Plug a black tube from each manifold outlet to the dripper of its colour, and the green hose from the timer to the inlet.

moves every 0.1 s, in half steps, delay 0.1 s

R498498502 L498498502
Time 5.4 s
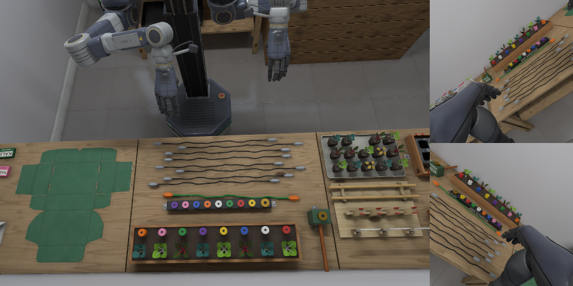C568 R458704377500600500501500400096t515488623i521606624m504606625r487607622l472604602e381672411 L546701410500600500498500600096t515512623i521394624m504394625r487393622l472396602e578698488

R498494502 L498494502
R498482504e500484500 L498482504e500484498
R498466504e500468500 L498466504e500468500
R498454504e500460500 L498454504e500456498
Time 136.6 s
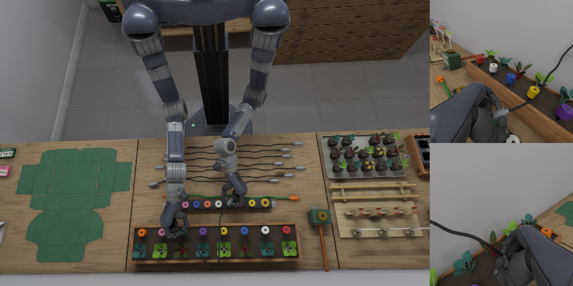C568 R462749263544570443422499438000t519537606i519557607m507543575r490540566l479539560e451737384 L505761290461566435415502553002t517466606i518443608m506455563r490457556l478458551e536746406

R496538508i499501502
R496540506t497499500i499500501 Lt501494498i501506497
Rt499503499i500498500m500500498r500500498l500501498 Lt501495498
Rt500506497i501495498m500500497r500500497l501500497
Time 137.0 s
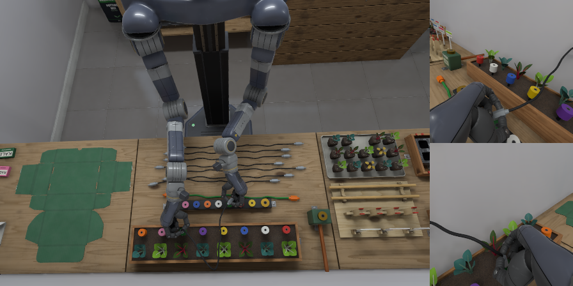C568 R462749263544569443422498438000t519536606i519556606m507543575r490540566l479539560e451737384 L505761290461566435415502553002t517466607i518443608m506455563r490457556l478458551e536746406

Rt500509496i501493497m500500497l501500497 Li501505497
Rt499509496i501492497m500500497r500500497l501501497
Rt499509496i501491497l501500498
R500518508t499507497i501494498m500500498l500500499
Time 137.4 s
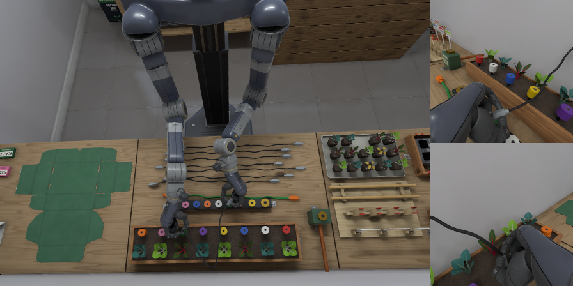C568 R461750263544570443422499438000t520537604i519556605m507543571r490540563l479540556e451737384 L505761290461566435415502553003t518467607i518443608m506455563r490457556l478458551e536746406

R500504506t498499501i500501500m500500501r500500501l500500501 Lt500494497i501506497
R502498504t498492503i499508502m500500502r500501503l500500503
Rt498490502i498510502r500501503l500500503
R500498504t498488502i498510502m499500502r500500502 Lt500493497
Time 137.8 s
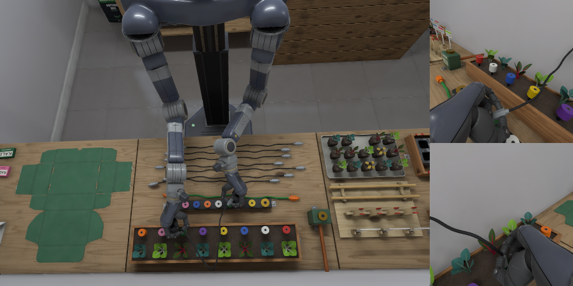C568 R462750263544571445422500438002t519535605i518560607m507543571r490540564l479539558e451737384 L505761290461566436415502553002t517466606i518443608m506455563r490457556l478458551e536746406

Rt499493501i499504501m499500503r500500502l500500501
R500486502t500498500l500500501
R500470502m500500501r500500501 Lt501493497
R494450510
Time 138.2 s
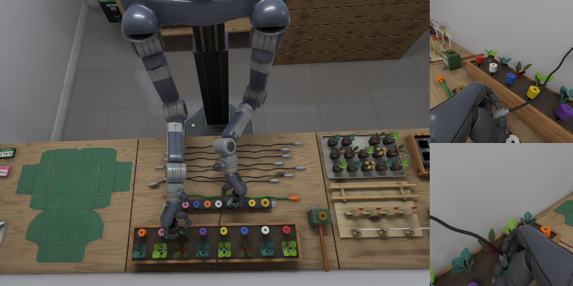C568 R462749263544571445422500438014t517526607i517567608m506543574r490541566l478539559e451736383 L505761290461566436415502553002t517466606i518443608m506455563r490457556l478458551e536746406

R484438522t500501500
R469442546502498502500
R459460573506496506500
R461478591512492512500
